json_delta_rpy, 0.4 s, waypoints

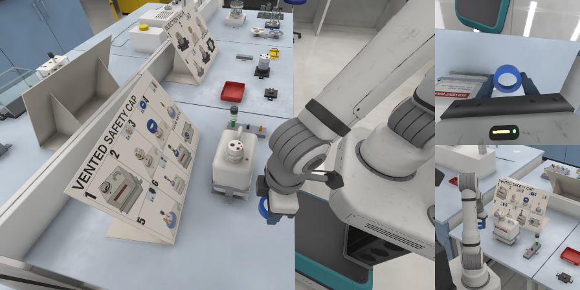R 326 332 121, -1 0 -100, -40 92 0, 57. Base. Camera 344 571 582, 30 -58 -76, -89 -46 0

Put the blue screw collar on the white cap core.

{"arm": {"position": {"x": 32.6, "y": -20.8, "z": 66.4}, "rotation": {"roll": 0.0, "pitch": 0.2, "yaw": 44.7}, "grip": 0.42}, "base": {"forward": 0.2, "left": 0.0, "turn_left": 0.0}}
